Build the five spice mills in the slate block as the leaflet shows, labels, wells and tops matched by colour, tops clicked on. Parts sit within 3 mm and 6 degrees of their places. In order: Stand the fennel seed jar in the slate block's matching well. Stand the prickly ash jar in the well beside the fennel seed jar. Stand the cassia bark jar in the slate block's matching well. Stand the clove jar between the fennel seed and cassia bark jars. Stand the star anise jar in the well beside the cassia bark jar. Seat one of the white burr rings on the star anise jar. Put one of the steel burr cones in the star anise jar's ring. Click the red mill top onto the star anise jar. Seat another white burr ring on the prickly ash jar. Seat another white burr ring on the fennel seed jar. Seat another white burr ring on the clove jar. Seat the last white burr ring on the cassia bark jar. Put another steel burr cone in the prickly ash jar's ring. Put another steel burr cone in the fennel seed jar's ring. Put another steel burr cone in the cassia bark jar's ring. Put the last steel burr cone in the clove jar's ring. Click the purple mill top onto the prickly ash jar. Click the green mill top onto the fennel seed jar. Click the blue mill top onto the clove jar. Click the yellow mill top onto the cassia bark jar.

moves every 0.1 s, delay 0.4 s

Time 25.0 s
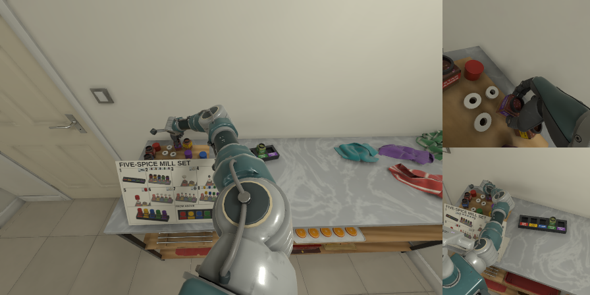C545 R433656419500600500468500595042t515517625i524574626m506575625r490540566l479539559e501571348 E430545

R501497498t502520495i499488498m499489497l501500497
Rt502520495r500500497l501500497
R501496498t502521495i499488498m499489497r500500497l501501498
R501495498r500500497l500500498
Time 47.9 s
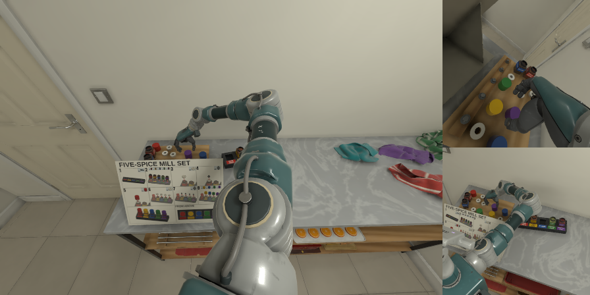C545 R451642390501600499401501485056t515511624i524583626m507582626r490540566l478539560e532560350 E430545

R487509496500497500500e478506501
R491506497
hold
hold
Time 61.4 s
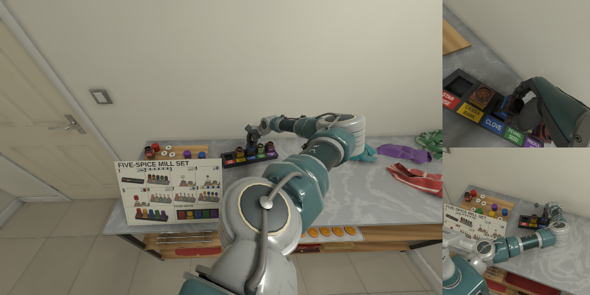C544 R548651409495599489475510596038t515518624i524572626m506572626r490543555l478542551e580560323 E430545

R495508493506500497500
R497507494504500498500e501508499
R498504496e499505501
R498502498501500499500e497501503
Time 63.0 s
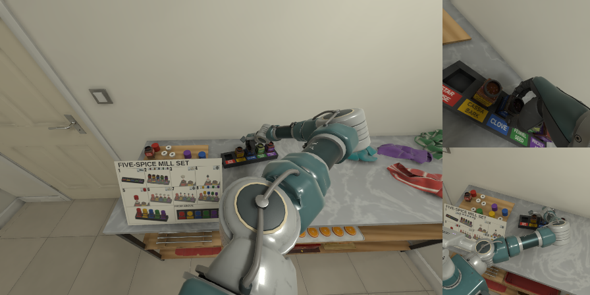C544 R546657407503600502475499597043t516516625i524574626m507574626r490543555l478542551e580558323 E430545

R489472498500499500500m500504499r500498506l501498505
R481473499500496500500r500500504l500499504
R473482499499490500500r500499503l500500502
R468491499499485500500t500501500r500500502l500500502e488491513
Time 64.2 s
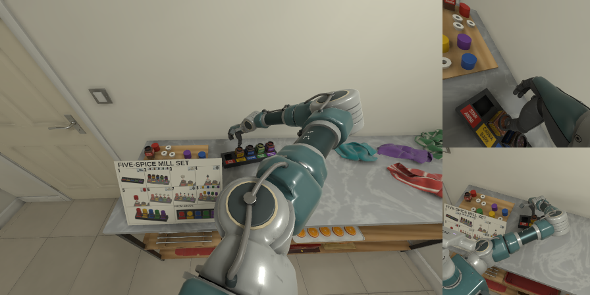C545 R518642407502600502439500579056t516511625i523582626m507582625r490541565l479540559e573550330 E430545

R472498499500482500500
R472498498500482501500
R472499498500481501500
R473500499500481500500
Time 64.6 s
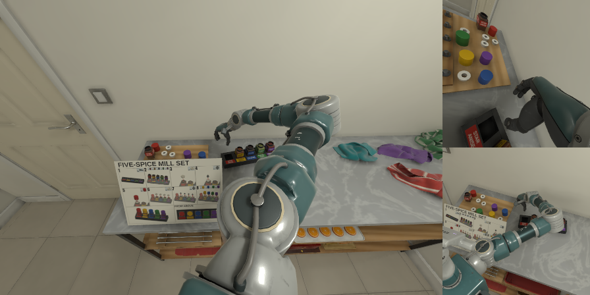C545 R500641407502600502418500557056t516511625i523582626m507582625r490541566l478540559e567556335 E430545

R473500499500482500500
R473499499500482500500
R473499498500482500500
R474499498499482500500
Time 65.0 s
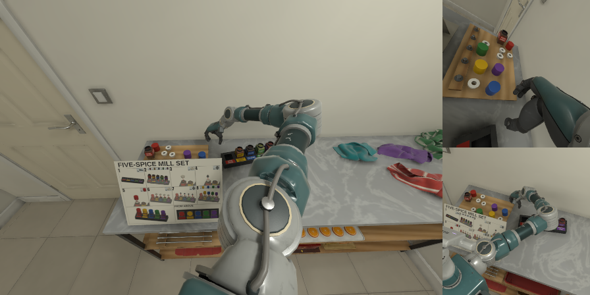C545 R490642407501600502407500536056t516511625i523582626m507582625r490541566l478540559e559560340 E430545

R476499498499482500500
R478499498500482501500
R482500498500483501500
R486501498500485500500
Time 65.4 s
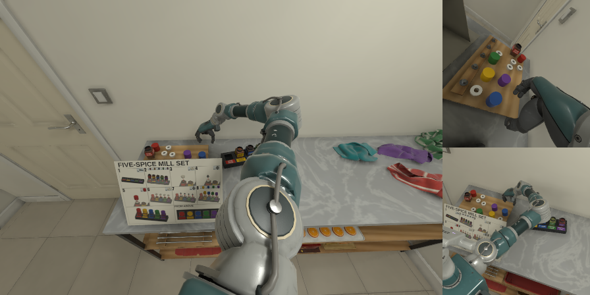C545 R477642407500600501400500507056t516511625i523582626m507582625r490541566l478540559e546559346 E430545

R487504497500491500500
R487507496
R493505496e492513500
R499502497
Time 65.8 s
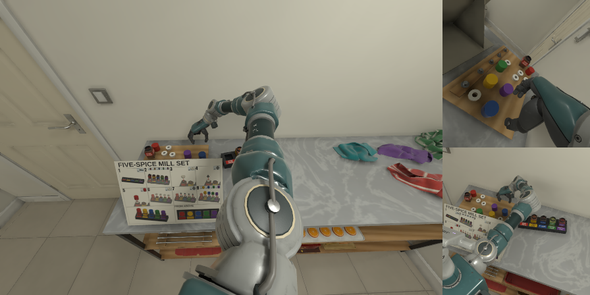C545 R469643407500600502401500483056t516511625i523582626m507582625r490541566l478540559e531557350 E430545

R503499498
hold
B501500500
B505502500
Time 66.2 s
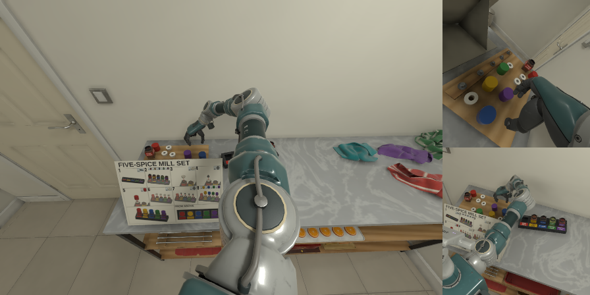C545 R467645407500600501402500482056t516511625i523582626m507582625r490541566l478540559e527559351 E430545

B512505500
B521509500
B530513500
B538516500
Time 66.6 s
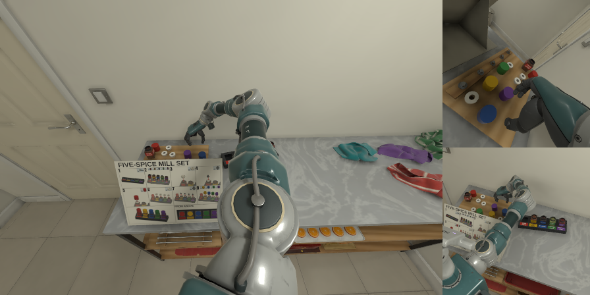C545 R466645407499600502402500482056t516511625i523582626m507582625r490541566l478540559e527559351 E430545

B544518500
B549520500
B552521500
B553522500
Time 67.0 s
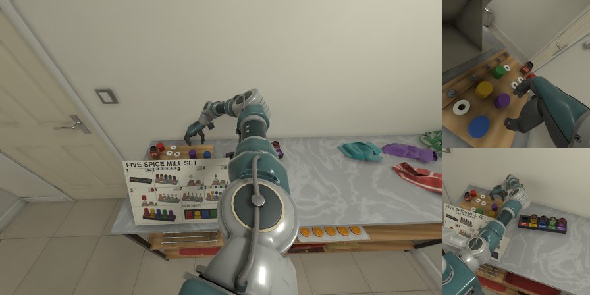C545 R466645407499600502402500482056t516511625i523582626m507582625r490541566l478540559e526559351 E430545

B553522501
B552521501
B549520500
B545518500
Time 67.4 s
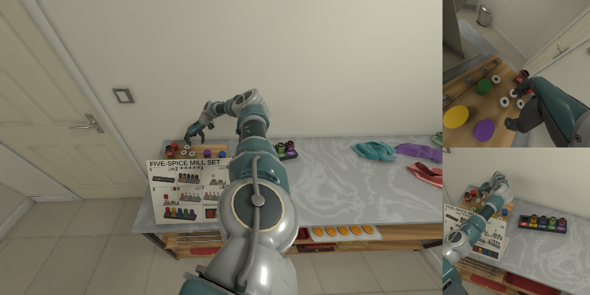C545 R466645407500600502402500482056t516511625i523582626m507582625r490541566l478540559e530559351 E430545

B539516500
B532513500
B524510500
B515506500
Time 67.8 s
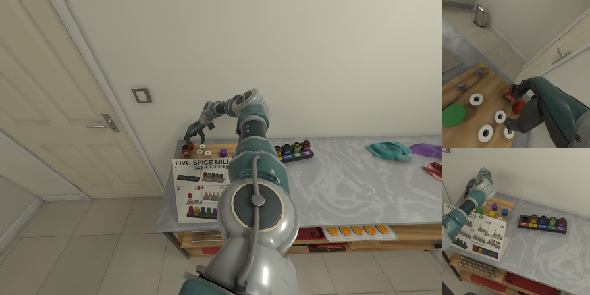C545 R467645407500600502402500482056t516511625i523582626m507582625r490541566l478540559e530559351 E430545

B507502500
hold
hold
hold
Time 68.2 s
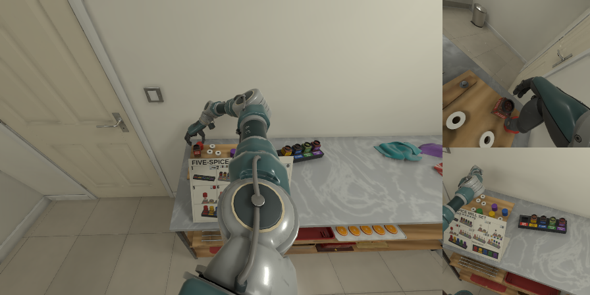C545 R467645407500600502402500482056t516511625i523582626m507582625r490541566l478540559e529559351 E430545

hold
hold
hold
hold
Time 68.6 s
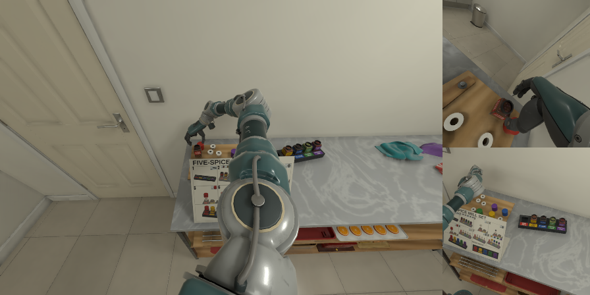C545 R466645407499600502402500482056t516511625i523582626m507582625r490541566l478540559e527559351 E430545

hold
R501506497500501499500
R501514496500502499500
R501518497
R501518498
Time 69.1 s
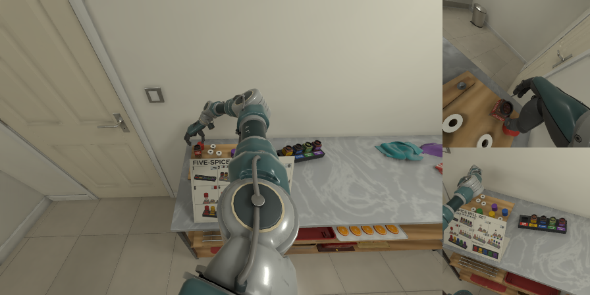C545 R466645407500600502402500482056t516511625i523582626m507582625r490541566l478540559e527559351 E430545

R501517497
R502514497
R501507497
hold
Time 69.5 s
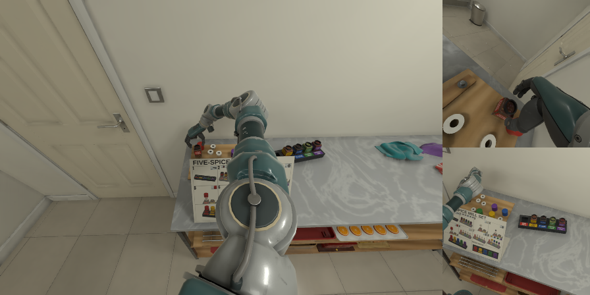C545 R466651407501600501401501484056t516511625i523582626m507582625r490541566l478540559e524563351 E430545

hold
hold
hold
hold
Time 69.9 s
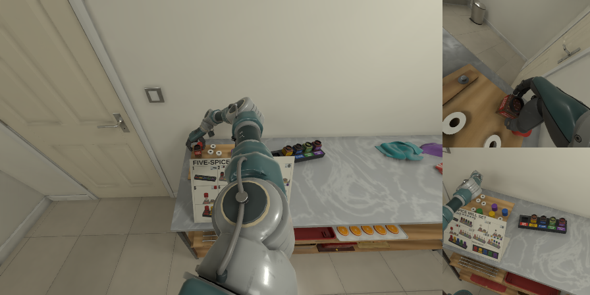C545 R466657406501600501401501484056t516511625i523582626m507582625r490541566l478540559e523566351 E430545

R501499499t499505500i500496500m499495500
R501500499
Rt500505500i500495500m500495500
Rt500504500i500495500m500495500
Rt500504500i500494500m500495500
Rt500504500i500494500m500495500
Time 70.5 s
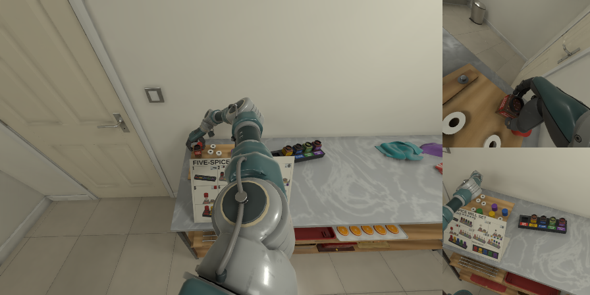C545 R467657407501600502401501484049t515515625i523579626m506578625r490541566l478540559e523567351 E430545

Rt500501500i500498500m500499500
Rt501509499i500496499m500496499r500500499
R502498497t501518496i500492498m500493497r500500497l501500498
Rt502523494i499489497m500490496
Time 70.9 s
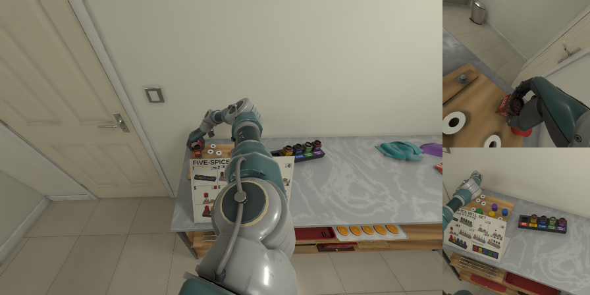C545 R466657407501600502401501484041t515517625i523574626m506574626r490541566l478540559e523567351 E430545

Rr500500497l501501497
Rt502522495i499488498m499488497r500500497
Rl500500498
Rr500500497l500500498
hold
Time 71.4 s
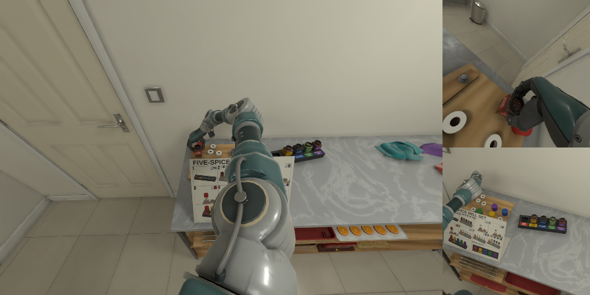C545 R467657406501600502401501484039t515520624i524573625m507574625r490541562l479540557e523567351 E430545

R501497498m500489497r500501497l500501498e499506499
R501496498e500506499
Rl500501498e499505499
R500496497r499501498l500501498
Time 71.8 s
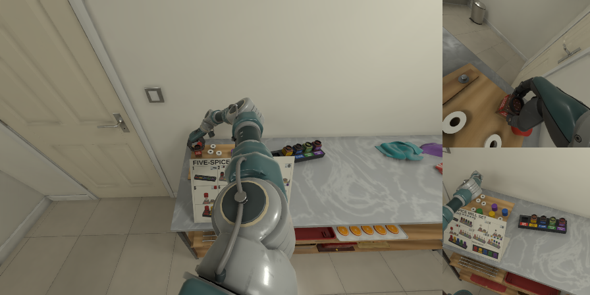C545 R467657406501600502401501484039t515519624i524573626m506573625r490541559l479540554e523566351 E430545

R500496497
R500491498
R501484498
R501476498e510496499
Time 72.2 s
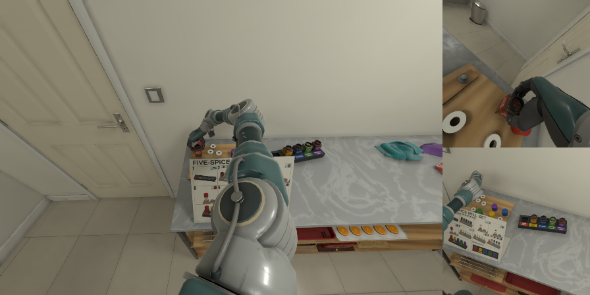C545 R467656406501600501401501484039t515519624i524573626m506573625r490542557l478542552e525567350 E430545

R501471498
R502473498
R500477498
R499485498
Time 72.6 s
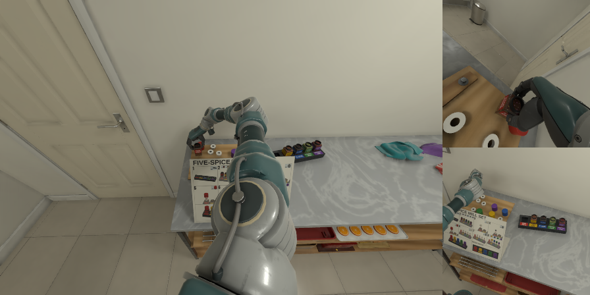C545 R467651406500600502401501484039t515519624i524573626m506573625r490542556l478542551e528565350 E430545

R500493498
hold
hold
R501498498 B497499500
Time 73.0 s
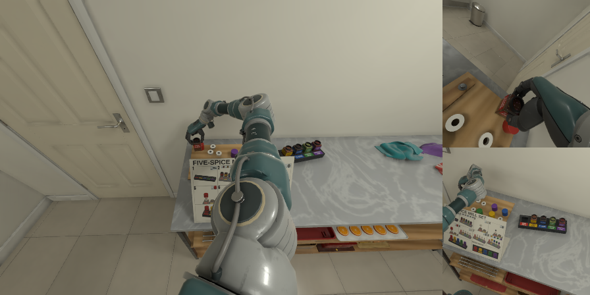C545 R467642406500600502401501484039t515519624i524573626m506573625r490542556l478542551e532562350 E430545

B490496500
B479491500
B467486500
B457482499
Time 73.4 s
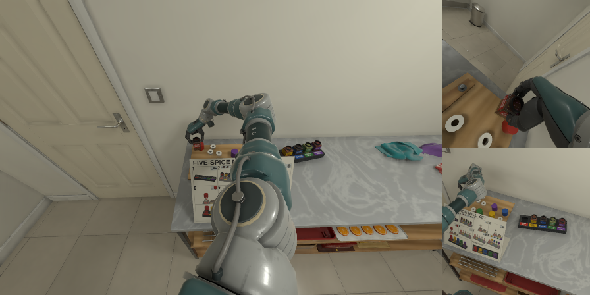C545 R467642406501600501401501484039t515519624i524573626m506573625r490542556l478542551e533562350 E430545

B449479499
B444476499
B440475499
B439475499
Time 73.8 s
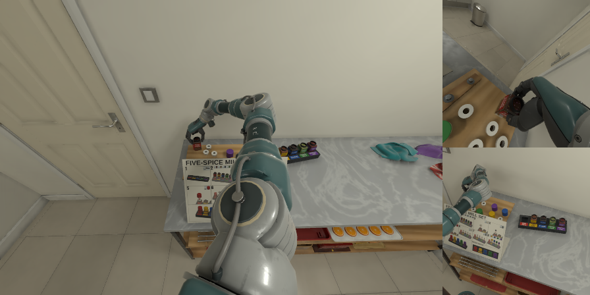C545 R468641406501600501401501484039t515519624i524573626m506573625r490542556l478542551e534561350 E430545

B440475499
B444476500
B449479500
B456482500
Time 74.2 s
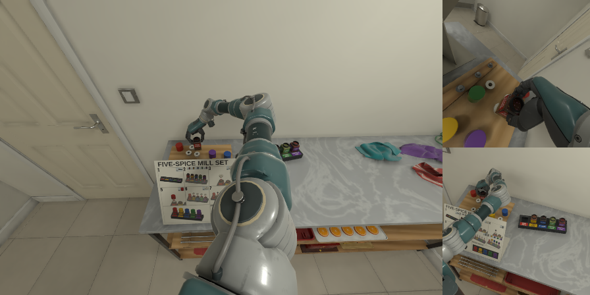C545 R467641406500600501401501484039t515519624i524573626m506573625r490542556l478542551e529562350 E430545

B465485499
B475489499
B486494500
hold
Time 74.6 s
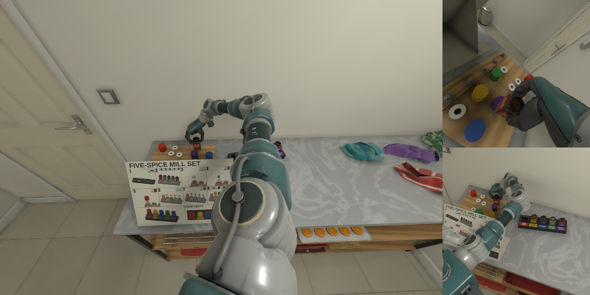C545 R466641406500600501401500484039t515519624i524573626m506573625r490542556l478542551e531562350 E430545

hold
hold
hold
hold
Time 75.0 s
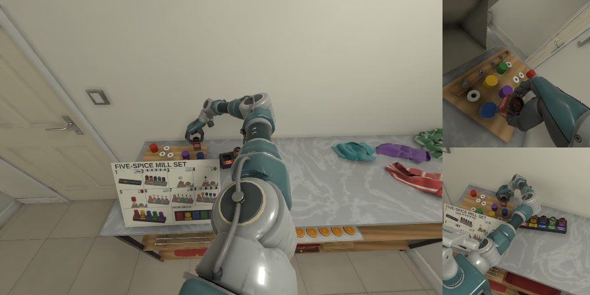C545 R466641406500600501401500484039t515519624i524573626m506573625r490542556l478542551e531562350 E430545

hold
hold
hold
hold
